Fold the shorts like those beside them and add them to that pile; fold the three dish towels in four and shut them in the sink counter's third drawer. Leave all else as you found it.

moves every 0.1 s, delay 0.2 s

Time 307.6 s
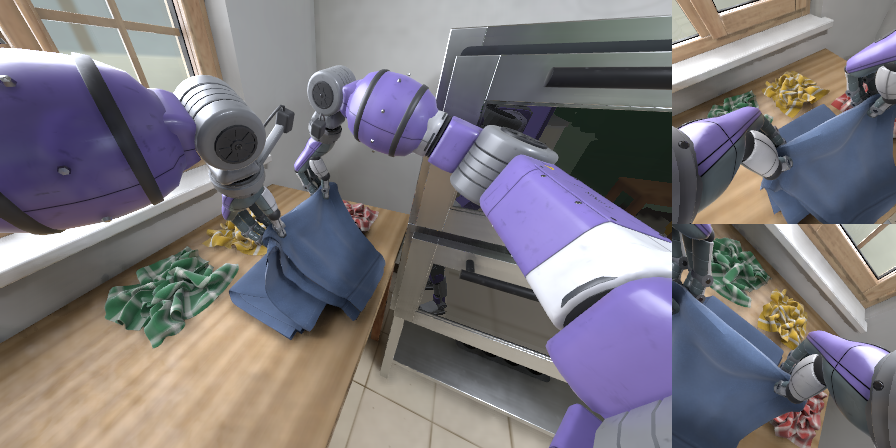C534 R490565374535594500416531545003t517540624i521558626m504557626r487553623e555531328 L471565336543589511578469446001t516458622i519440625m504442625r487447622e420517259 E466534

R489511505 L490511505
R489511505 L490511505e497502498
R491511505 L490511504e497504499
R492511504 L491511504e497505499
R493511504 L492511504
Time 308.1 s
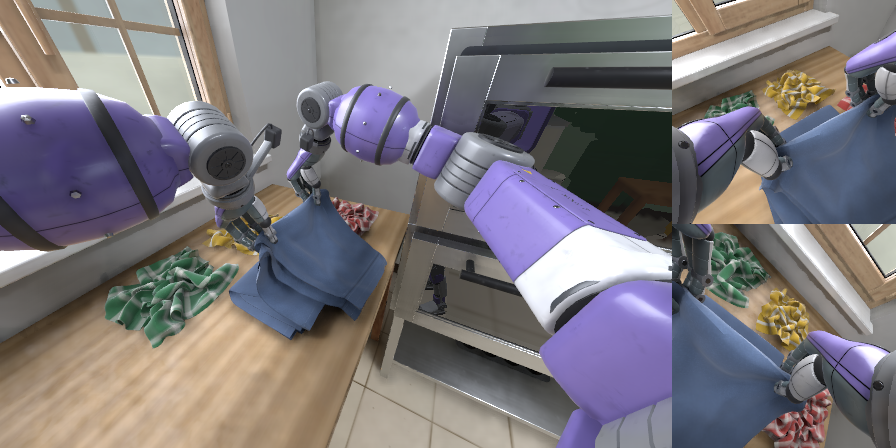C534 R485570377535594500416531545003t517540624i521558626m504557626r487553623e549533328 L466571338543589511578469445001t516458622i519440625m504442625r487447622e418520259 E466534

R493512504 L493512503
R492512504 L493511503
R492511503 L492511504
R493511503 L492512504
R493512504e493500500 L493512503
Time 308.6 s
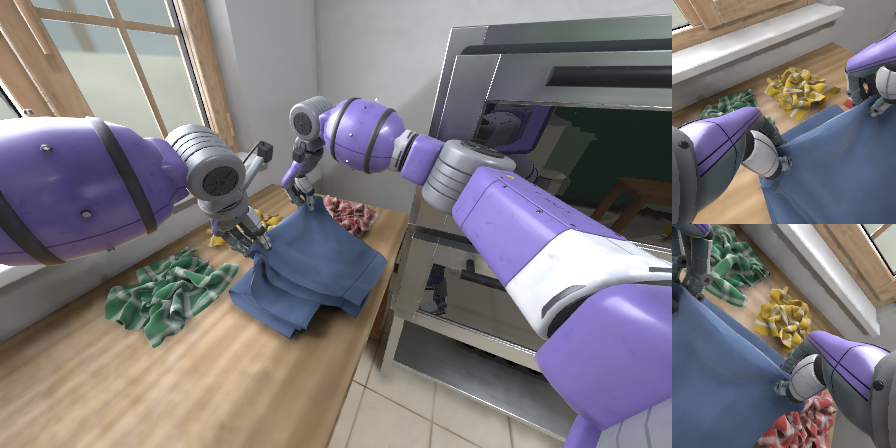C534 R481577379535594500416531545003t517540624i521558626m504557626r487553623e545536329 L461577341543589511578469445001t516458622i519440625m504442625r487447622e417524259 E466534

R493512504e492501500 L493511503
R493510503 L493510503
R496507501 L495507502
R498502501
hold
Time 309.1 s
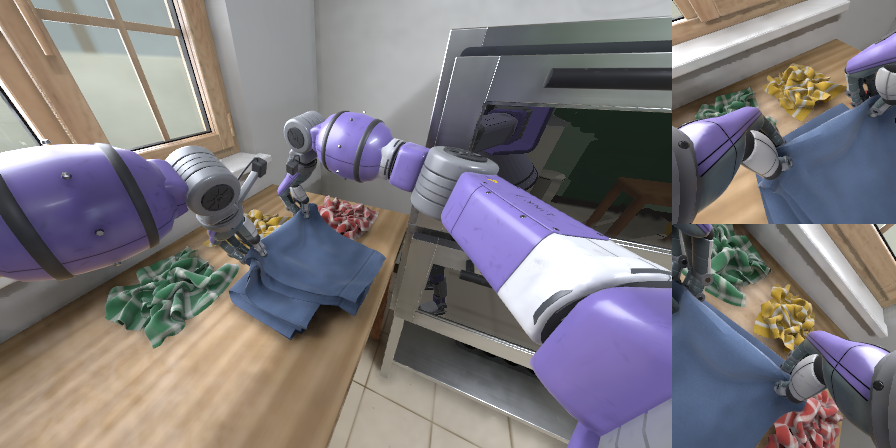C534 R477583380535594500416531545003t517540624i521558626m504557626r487553622e541537329 L458583342543589511578469445001t516458622i519440625m504442625r487447622e417527259 E466534

hold
hold
hold
L501500500
hold
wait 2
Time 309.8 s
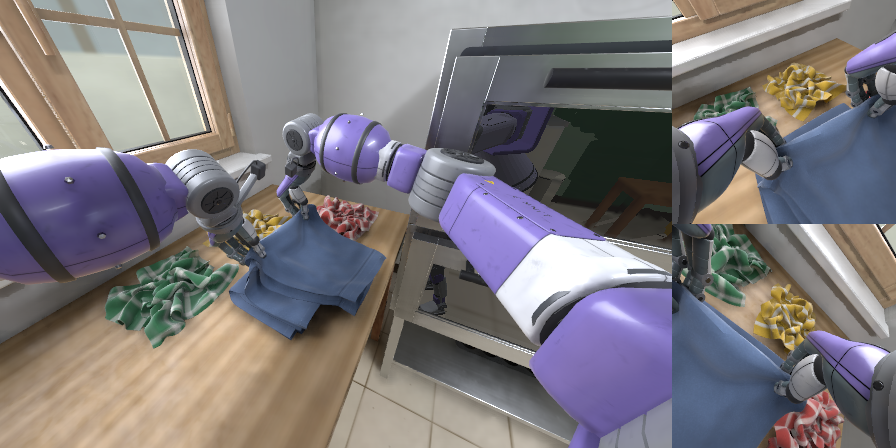C534 R477583381535594501416531545003t517540624i521558626m504557626r487553622e541537329 L458583342543589511578469445001t516458622i519440625m504442625r487447622e417527259 E466534

R499503501499500501500 L498503501499500501500
R497506502498501502500 L497506502498501502500
R495508503498501503500 L496508503498501503500
R495508503498501503500 L496508503498501503500
R496508503498501503500 L495508503498501503500
R496508503498501503500 L496507502498501502500
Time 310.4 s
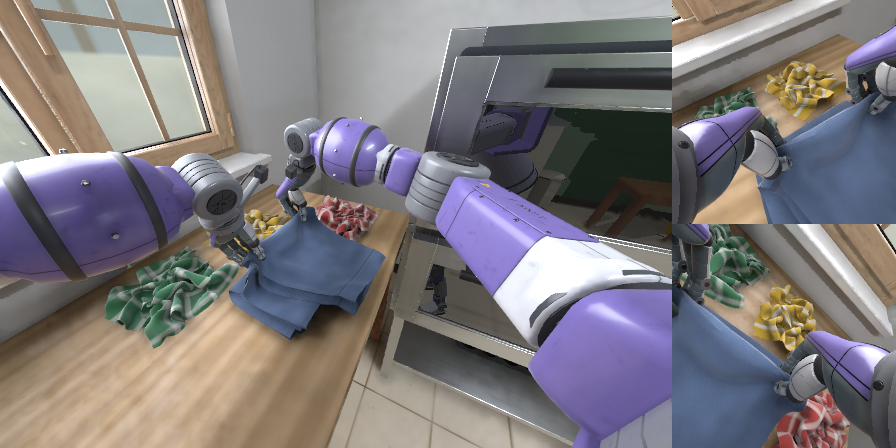C534 R475586381531595497416529545003t517540624i521558626m504557626r487553622e539539329 L456586343540591508578470445001t516458622i519440625m504442625r487447622e418529260 E466534

R496508503498501502500 L496507502498501502500
R495507502498501502500 L496508503499501503500
R495507502 L495508503
R496506502 L496507502
R497506502 L496507501
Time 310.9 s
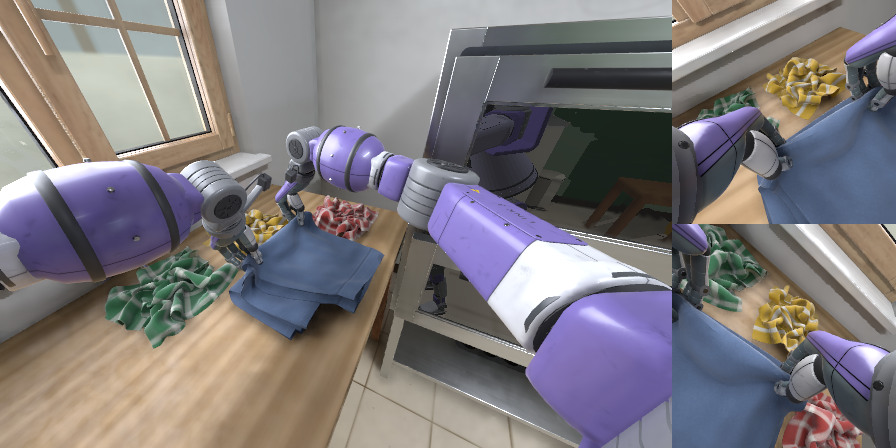C534 R473590383528596494415527546003t517540624i521558626m504557626r487553622e536541328 L454590345536593505579472445001t516458622i519440625m504442625r487447622e420530262 E466534

R497506502 L496507501
R497506502 L496507502
R496506502 L497506502
L499504501
hold
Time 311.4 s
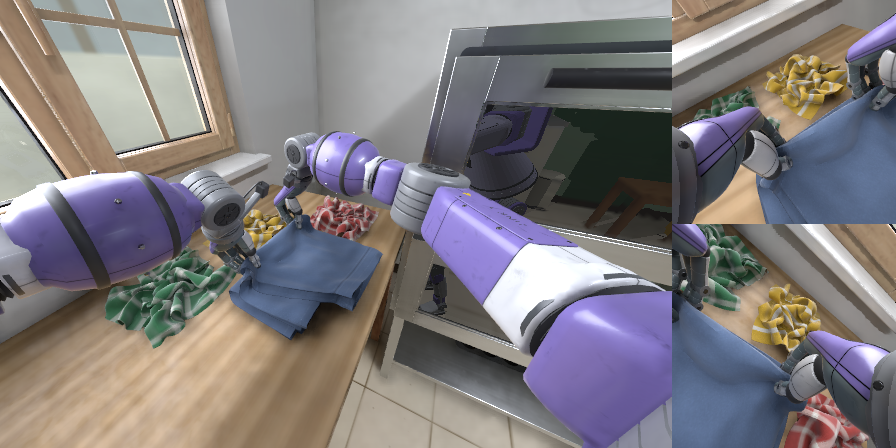C534 R471593384528596494415527546003t517540624i521558626m504557626r487553622e533543328 L452594345536593505579472445001t516458622i519440625m504442625r487447622e420533262 E466534

L500500500
hold
L500500500499500500500
Rt500520492i499485494m501493497r500499499 Lt501484493i501515495m500506498r500499500
Rt499507497i499493497m501497498r500503499 L500500501t500496499i501507498m500503499r500497500
Rt498497500i500499499m500500499r500505499 Lt499505502i501502500m500500501r500495500
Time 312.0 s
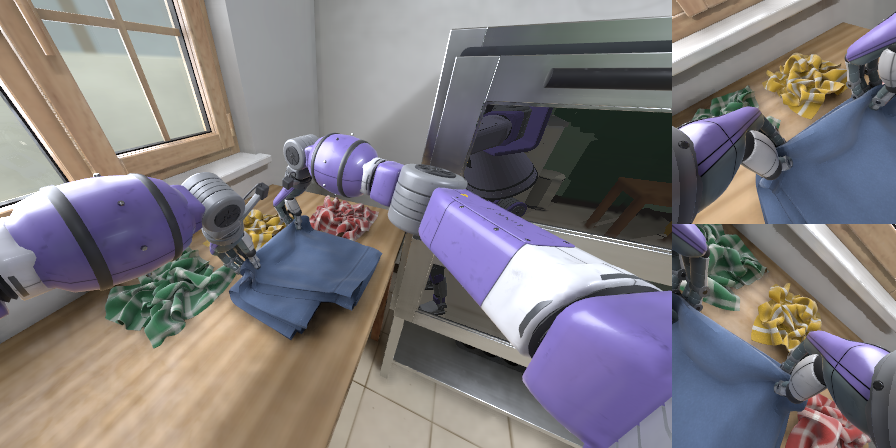C534 R471594384528596494415527546003t517540624i521558626m504557626r487553622e533543328 L452594345536593504579472445001t516458622i520441625m504442625r487447622e420533262 E466534

Rt498496500r501505499 Lt498506502
Rt498497501 Lt498505501
Rt498495501i500502500m500503500r500504500 Lt498506500i500500499m500499499r500497500
Rt498495500i500503499m500504500 Lt499507500i500497500m500497500r500496500
Ri499504499 Lt500504500m500497500
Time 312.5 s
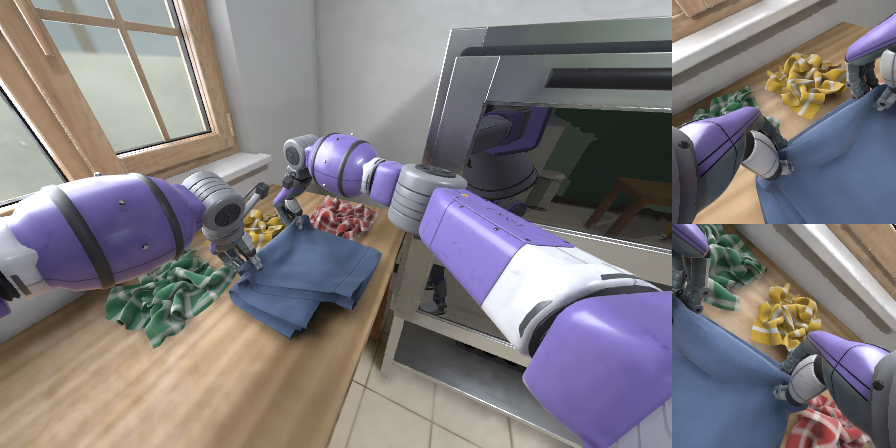C534 R471594384528596494415527546012t515533625i521560625m504560625r488560621e533543328 L452594346536593504579472445010t515467625i521442625m504441625r487441622e421533262 E466534

Rt500499499i500501500m500501500 Lt501500500
R499500500t500499500i500503501m500503500r500503500 Lt501500500i500497500m500497500r500498500
Rt501498500i500503501r500504500 L499500500t500502500i500496500m500496500r500497500
hold
R500500501i500501500 Lt500502500
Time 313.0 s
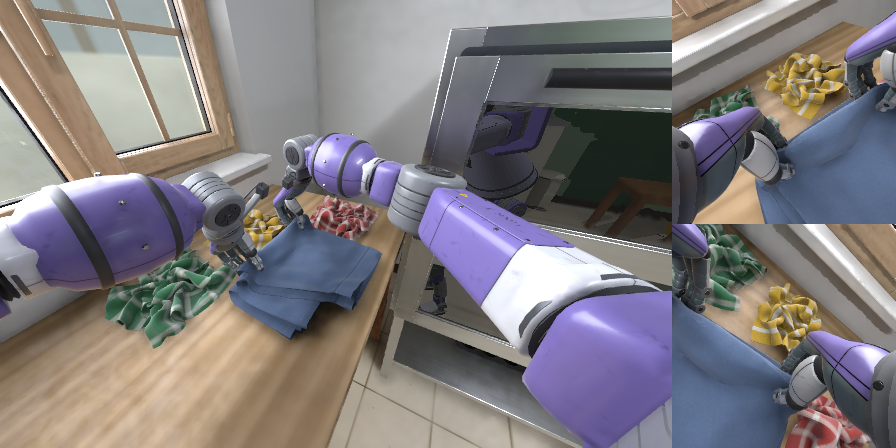C534 R471594384528596494415527546019t515530624i521564626m504564625r487564621e533543328 L452594346536593504579472445018t515469625i521437626m504437626r487437622e420533262 E466534

Rt500498500i500502500m500502500r500502500 Lt500502500i500499500m500499500r500498500
Rt500497500i500503500m500504500r500504500 Lt500504500i500496500m500496500r500496500
Ri500503500
hold
hold
